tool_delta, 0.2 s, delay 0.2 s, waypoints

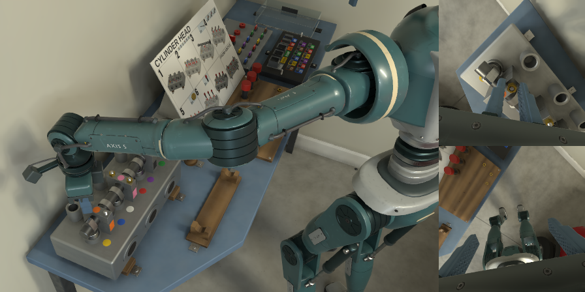R 443 526 1090, 0 100 0, 88 0 47, 110. L -231 777 562, 0 100 0, -22 0 98, 21. Base. Camera 942, 5 72 69, 100 -7 0

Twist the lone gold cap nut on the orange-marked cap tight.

R500500500 L500500499500500467500 B500500500
